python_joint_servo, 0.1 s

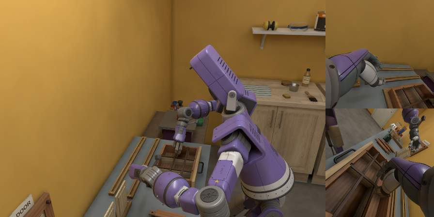R joints 43 68 -32 130 88 -60 -52, 354 -169 107, 18 2 -98, -3 100 2, 29, tips 15 25 124, 23 70 125, 6 68 125, -10 40 66. L joints 73 81 -65 121 -81 18 -138, 465 170 207, 0 -82 -58, -100 0 0, 28, tips 15 -25 124, 24 -69 126, 6 -68 125, -10 -40 66. Torso joints 443. Base. Camera 122 1157 1005, 21 -88 -42, -97 -23 -1
right.servo_j([0.753, 1.188, -0.567, 2.265, 1.528, -1.055, -0.905])
right.gripper.move(0.029)
right.move_thumb(0.015, 0.025, 0.124)
right.move_index(0.023, 0.070, 0.125)
right.move_middle(0.006, 0.068, 0.125)
right.move_ring(-0.010, 0.040, 0.066)
left.servo_j([1.275, 1.408, -1.135, 2.106, -1.420, 0.317, -2.410])
left.gripper.move(0.028)
left.move_thumb(0.015, -0.025, 0.124)
left.move_index(0.024, -0.069, 0.126)
left.move_middle(0.006, -0.068, 0.125)
left.move_ring(-0.010, -0.040, 0.066)
torso.move(0.443)
base.move(0.000, 0.000, 0.000)

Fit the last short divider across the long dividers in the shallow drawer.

right.servo_j([0.634, 1.312, -0.433, 2.130, 1.856, -0.932, -1.168])
right.gripper.move(0.028)
right.move_index(0.024, 0.068, 0.126)
left.servo_j([1.275, 1.408, -1.135, 2.106, -1.421, 0.317, -2.409])
left.gripper.move(0.029)
left.move_index(0.024, -0.069, 0.125)
